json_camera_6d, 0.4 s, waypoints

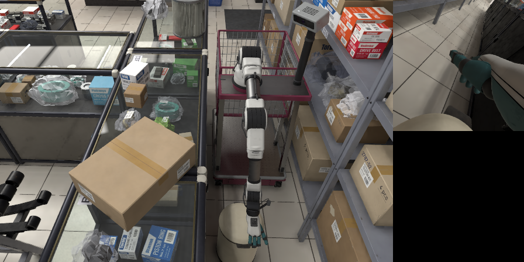R 292 544 1459, 0 77 64, -3 64 -77, 0, tips 65 96 79, 23 81 105, 5 84 111, -13 78 106. Camera 1822, 0 -73 -69
{"arm": {"position": [0.292, 0.544, 1.459], "rotation": [1.000, 0.021, -0.022, -0.030, 0.639, -0.768], "gripper": 0.000, "thumb": [0.065, 0.096, 0.079], "index": [0.023, 0.081, 0.105], "middle": [0.005, 0.084, 0.111], "ring": [-0.013, 0.078, 0.106]}}

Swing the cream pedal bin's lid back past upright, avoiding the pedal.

{"arm": {"position": [0.292, 0.550, 1.464], "rotation": [1.000, 0.021, -0.023, -0.031, 0.635, -0.772], "gripper": 0.000, "thumb": [0.065, 0.096, 0.079], "index": [0.023, 0.081, 0.105], "middle": [0.005, 0.084, 0.111], "ring": [-0.013, 0.079, 0.105]}}
